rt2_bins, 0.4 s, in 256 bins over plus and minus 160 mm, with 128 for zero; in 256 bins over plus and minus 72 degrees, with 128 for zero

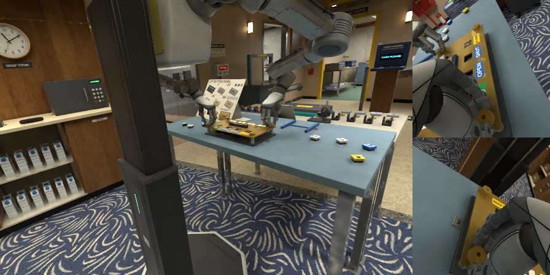R 501 -117 914, 1 1 -100, -98 19 0, 23, tips 15 31 134, 26 71 135, 7 70 135, -11 43 71. L 338 175 914, 0 0 -100, -25 97 0, 16, tips 16 -35 134, 26 -67 135, 7 -66 135, -11 -47 60. Base. Camera -352 -622 1196, 61 72 -33, 74 -66 -9

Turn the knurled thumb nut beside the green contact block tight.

0 129 128 128 128 128 148 248 129 137 125 127 123 126 128 122 126 128 128 127 128 129 128 128 128 128 253 128 128 128 128 128 128 128 128 128 128 128 128 128 128 128
